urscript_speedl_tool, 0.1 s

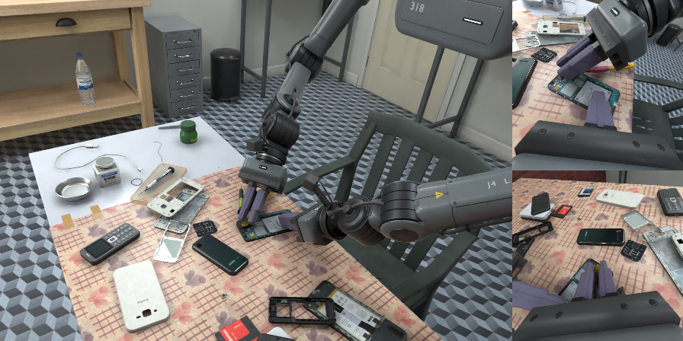R 12 550 635, -32 62 -71, -91 0 41, 12. L 94 558 638, -55 57 61, 75 0 67, 0. Base. Camera 579, 3 56 83, 100 -5 0

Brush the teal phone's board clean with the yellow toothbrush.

speedl(in_tool([-0.003, 0.006, -0.003, 0.00, 0.00, 0.00]), a=5) # right
rq_move(255) # right
speedl(in_tool([0.000, 0.000, 0.000, 0.00, 0.00, 0.00]), a=5) # left
rq_move(254) # left
set_base([0.000, 0.000, 0.00])
